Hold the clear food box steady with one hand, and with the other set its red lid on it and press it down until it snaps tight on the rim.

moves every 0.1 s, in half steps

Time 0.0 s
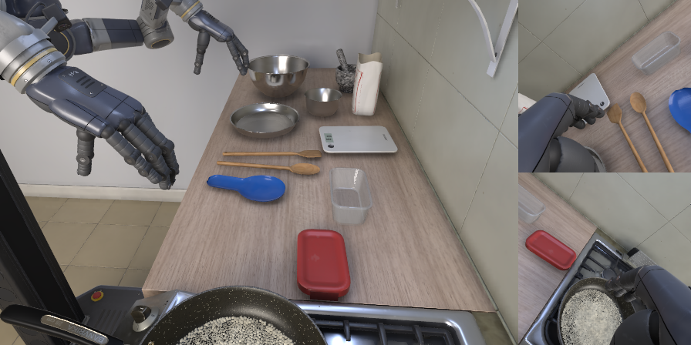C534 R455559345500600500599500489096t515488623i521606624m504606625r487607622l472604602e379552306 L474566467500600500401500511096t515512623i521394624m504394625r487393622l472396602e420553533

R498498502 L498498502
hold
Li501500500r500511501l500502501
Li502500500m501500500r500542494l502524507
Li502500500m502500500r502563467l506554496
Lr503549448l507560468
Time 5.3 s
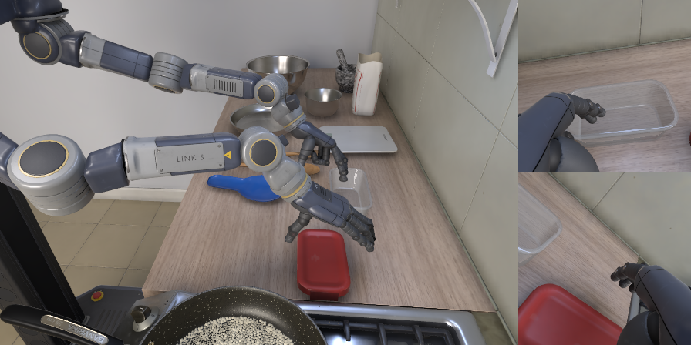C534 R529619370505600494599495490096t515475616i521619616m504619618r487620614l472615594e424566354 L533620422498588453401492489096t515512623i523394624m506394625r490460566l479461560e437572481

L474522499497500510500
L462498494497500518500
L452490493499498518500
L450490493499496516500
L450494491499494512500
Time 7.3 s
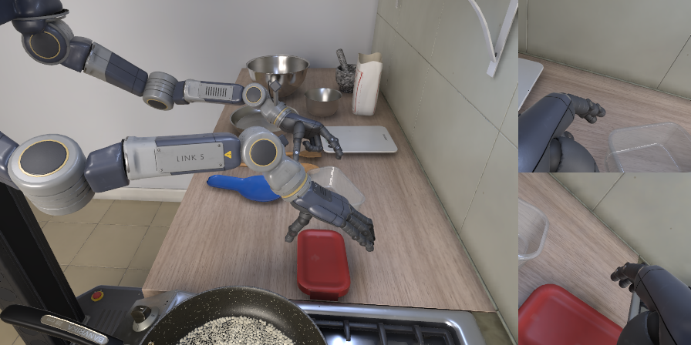C534 R529619370505600494599495490096t515475616i521619616m504619618r487620614l472615594e424566354 L534616441519559421403500477096t515512623i523394624m506394625r490460566l479461560e424591501

hold
R494498500
hold
hold
hold
hold
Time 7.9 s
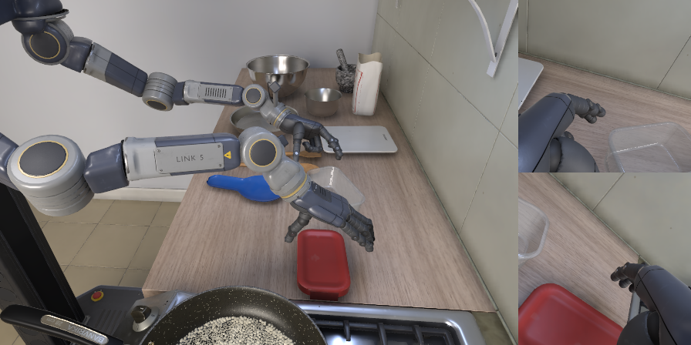C534 R528619370505600494599495490096t515475616i521619616m504619618r487620614l472615594e424567354 L534616441519559421403500477096t515512623i523394624m506394625r490460566l479461560e424591501

R494526502t500505503i500494504m500494504r500493504l500495504 L499520486500496500500t500495501i500505501m500505500
R490552501498502500500 L504542472500494500500
R492556502i500494504m500494504l500496503 L506552462500494500500m500504500
R496542500t500502501r500498501 L506546460500494500500
R496524500t500502501i500498501r500499501 L504536462
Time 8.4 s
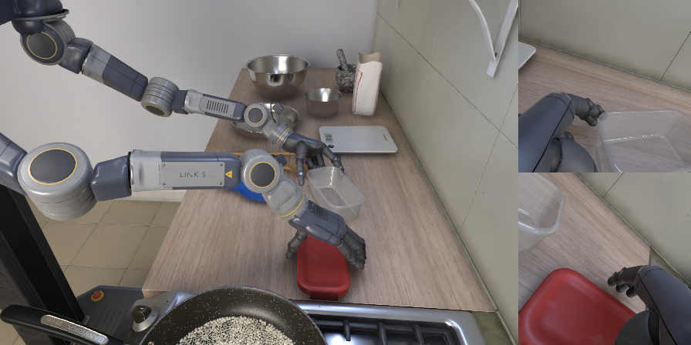C534 R528631371504600493599495489096t515480619i521612621m504612622r488613618l473607600e423571357 L536627432522559422404500473093t515507624i523399625m506399625r490460566l479461560e425592493

Rt500502501 L504522470
Rt500501500i500498501m500499500 L501508484
Rt500501501i501500500l499503498
L496496502
Ri500501499l499503498
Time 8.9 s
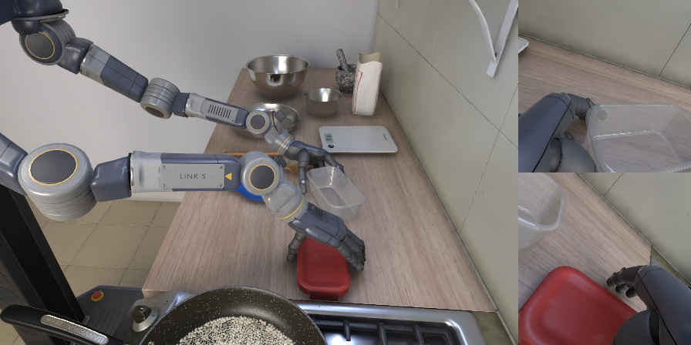C534 R528631370505600493599495489096t515482620i522611621m504612622r488612619l472610599e423571357 L537630429522559422404500473093t515507624i523399625m506399625r490460566l479461560e427591489

Rt500504502i500495503m500496502r500495502l500493505 Lt500494500i500504500m500504500
Rt500512504i499488504m500488503r500487503l500487508 Lt500486500i500512500m500512500
Rt500512504i500486504 Lt500487500i501512500m500512500
Rt500509502i500488501m500490501r500490501l500493503 Lt500494500i501510500m500512500
Rt500498499i500502499m500500501r500496500l500499500 Lt500500501i500499500m500501500
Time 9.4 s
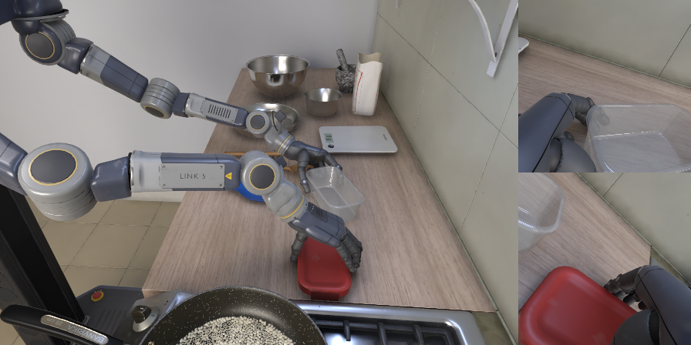C534 R528631370505600493599495489096t515488623i521599626m504599625r488599621l472596606e423571357 L537630429522559422404500473072t515499624i524410625m506411625r490460566l479461560e427591489

Rt500502500i500501500m500501500r500499500 Lt500492501i499501501r500500499l500500499
Rt500508502i500500501m500499500r500499500 Lt500485500i499503500m500501500r500500497l500500498
Rt500509502i500495502r500498500 Lt500484499i500507500m500505499l501500497
Rt500508502i500494502m500497500 Li500508500m500507499r500500497
Rt500513504i500488501m500492500r500497501l501495503 Lt501488500r500500497l501499497
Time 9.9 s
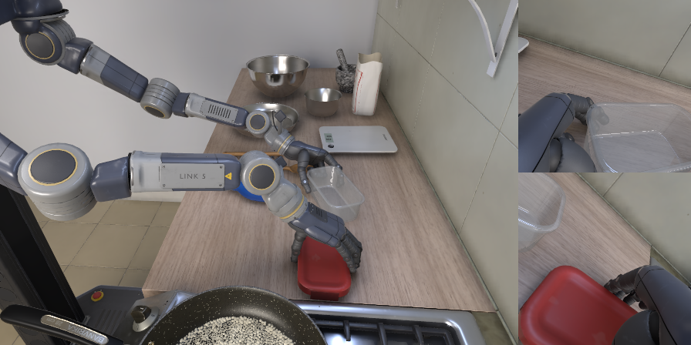C534 R528631370505600493599494489096t515489623i521602626m504599625r487599621l472597606e423571357 L537630429522559422404500473071t515495624i524408625m506410625r490460563l479461557e427591489

Lr500500497
Rt500515504i500491501 Lr500500497l500500498
Rt500516504i500495500m500495500r500499500 Lm500506500r500500497l500500498
R496494500e502492502
R496466500e503482490 Lr500499498l500499498
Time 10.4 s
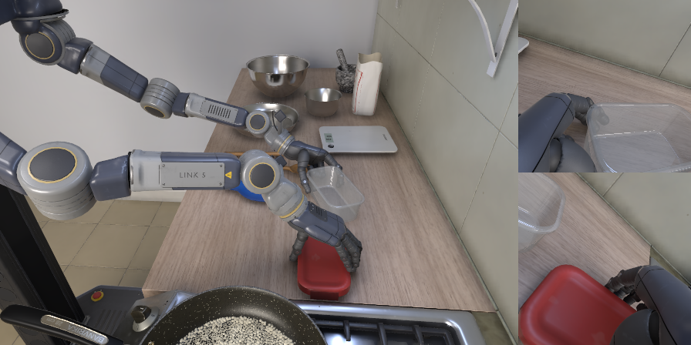C534 R528630370504600493599495489096t516488623i521599625m504599625r487599621l473592608e423571357 L537630429522559422404500472071t515495624i524409625m506410625r491460559l479460553e427591489

R496432502e503472482
R496408502
R496402504 L492496498t501487500r499499499l500499499
R495422516502498500500 L479496479500506500500
R495452526502494500500t498514503i500492501m500492500 L466498460500514500500
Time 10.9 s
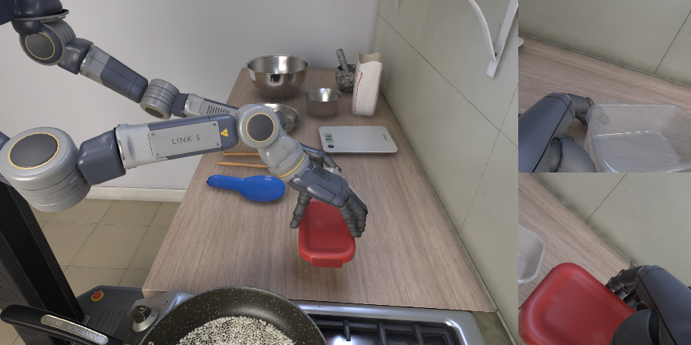C534 R527609373505600494599494490096t516489623i521599625m504599625r487599621l473592608e424562352 L535630426520559421403500476071t515495624i524409625m506410625r490458557l478458552e426592489

R495478520 L461498452500518500500r500499499
R498492506 L459498450500518500500
R498498500 L463496452500516500500
L466496460500514500500
L477496477
